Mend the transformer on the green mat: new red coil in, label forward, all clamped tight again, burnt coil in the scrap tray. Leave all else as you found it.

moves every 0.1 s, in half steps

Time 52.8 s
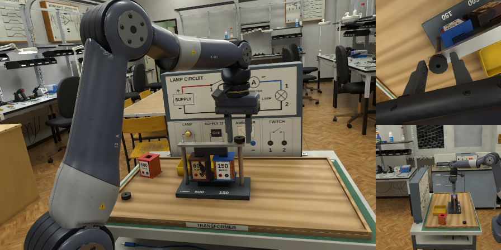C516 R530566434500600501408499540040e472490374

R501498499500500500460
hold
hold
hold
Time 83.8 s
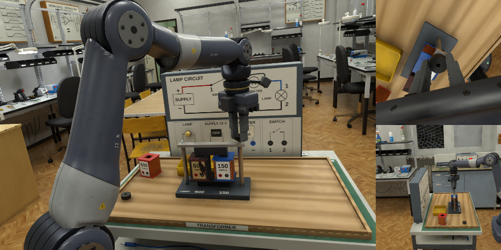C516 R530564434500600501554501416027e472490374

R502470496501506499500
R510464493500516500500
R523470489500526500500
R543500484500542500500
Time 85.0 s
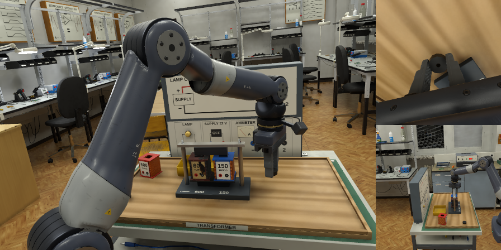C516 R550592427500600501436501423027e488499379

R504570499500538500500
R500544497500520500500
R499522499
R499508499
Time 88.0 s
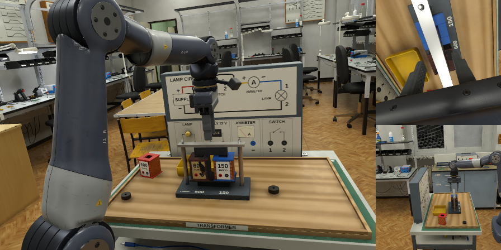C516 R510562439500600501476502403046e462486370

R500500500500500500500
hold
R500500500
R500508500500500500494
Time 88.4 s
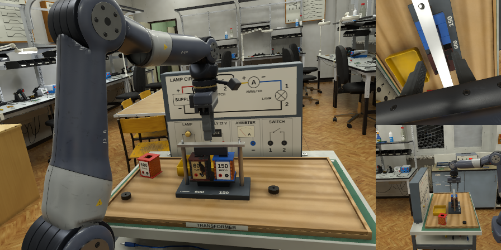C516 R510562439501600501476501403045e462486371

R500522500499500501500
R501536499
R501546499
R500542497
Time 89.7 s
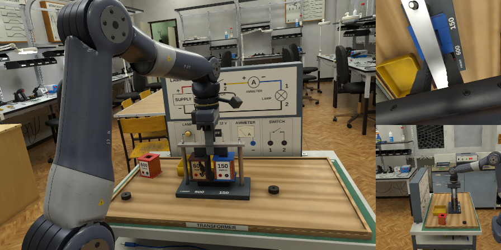C516 R510574439500600500476500403024e464487373

hold
hold
R499492499
R499484499
R500474500
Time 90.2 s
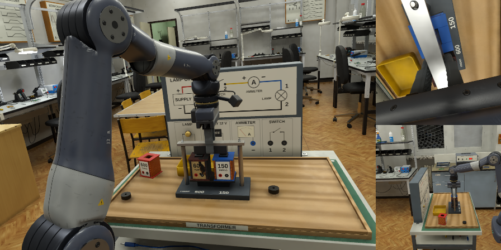C516 R510572439500600500476500403023e464487373

R501472499
R499464496
R497456491
R495462480
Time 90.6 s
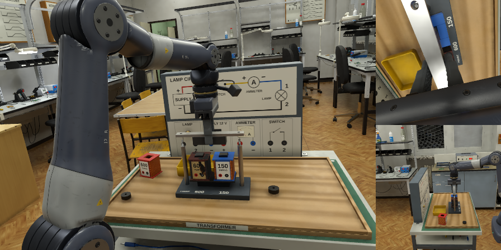C516 R510565438500600501477501403023e462486371

R491480462
R486508444
R482540432
R482568429
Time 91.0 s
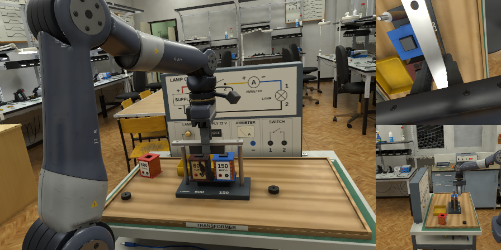C516 R507570426500600501476501403023e458484363

R483584436
R487592449
R491598462
R494592476
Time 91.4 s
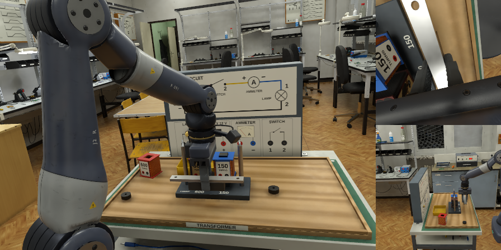C516 R505591416500600501476501403023e458484362

R496574487
R497554494
R500530497
R499514499
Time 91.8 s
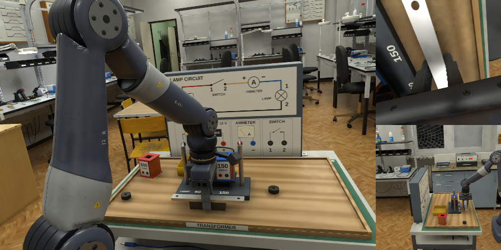C516 R504602415500600500476501403023e463486368

hold
hold
R500500500500498500517
hold
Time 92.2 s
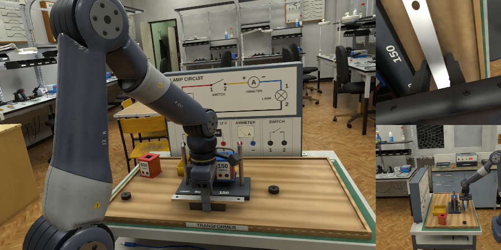C516 R504603415500600500477500403032e464486368

hold
hold
R500494497
R500474497
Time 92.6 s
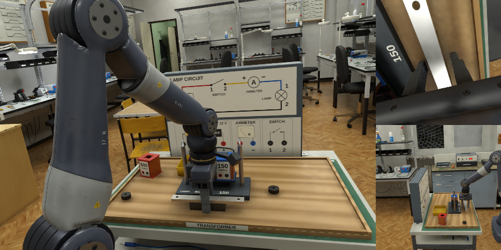C516 R504602415500600500477500403040e463486368

R500448500
R499422501
R499402501500500500539
R500394506
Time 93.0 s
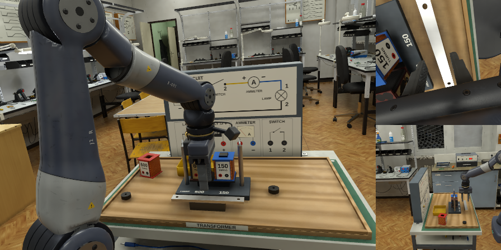C516 R504584415500600501477501403040e457483360

R500396514
R498400527
R496408540
R494434558
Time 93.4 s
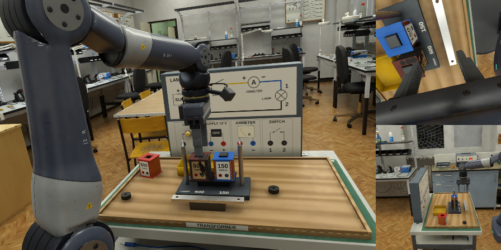C516 R503563422500600501477501403064e453482357

R495468571
R494512580
R494544578
R497554555
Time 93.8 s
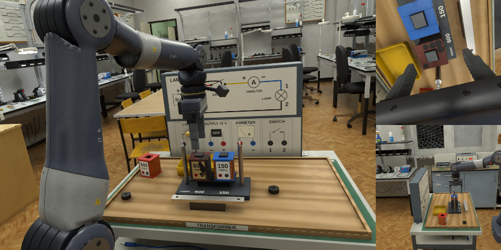C516 R502567439500600500477500403079e458485368

R498546530
R500526511
hold
hold
hold
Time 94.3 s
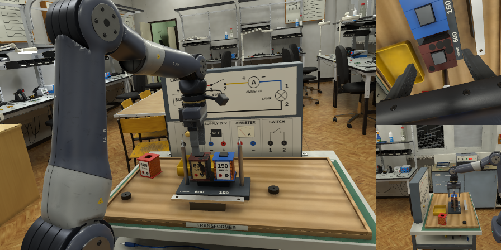C516 R502572441500600500477500403079e460486372

R500514497501502499494
R497530497
R499542499
R500546500
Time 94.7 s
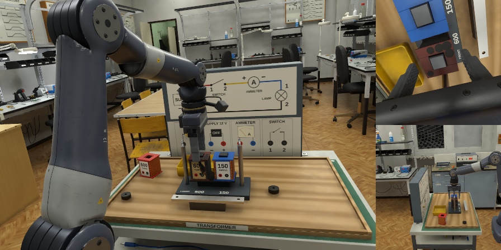C516 R502577441501600501476501403073e461487373

R501538499
R500524497
hold
R500502500
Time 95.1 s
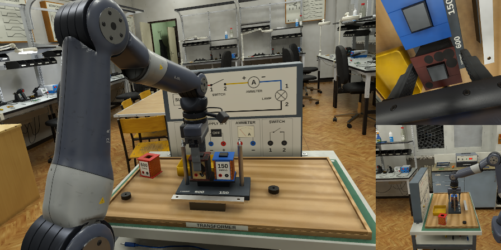C516 R502583441501600501476501403073e462488375

hold
hold
R500500497501500501479
hold
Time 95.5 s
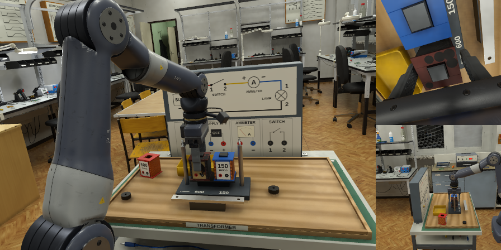C516 R502583441500600501476501403067e462488375

R500498497500500500500
hold
R500498500
hold
R500494500
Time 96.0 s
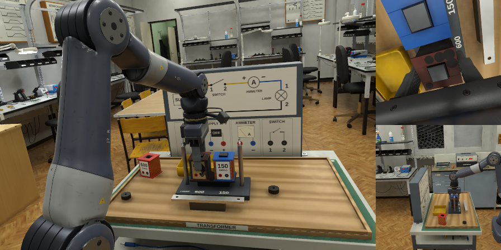C516 R502583441500600501476501403058e462488375

R499476499
R500452497
R500434497
R501426499
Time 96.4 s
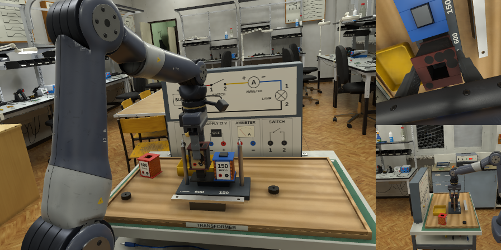C516 R502573441500600501476501403058e461486372

R500420500
R500414500
R498404504
R500400514
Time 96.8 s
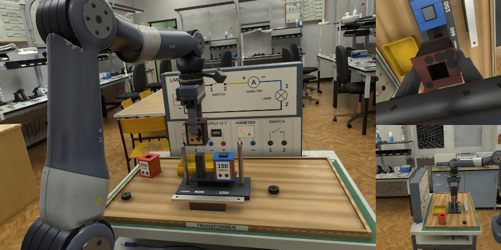C516 R502554442500600501476501403058e458485369

R499410531
R497436547
R497478564
R497520575
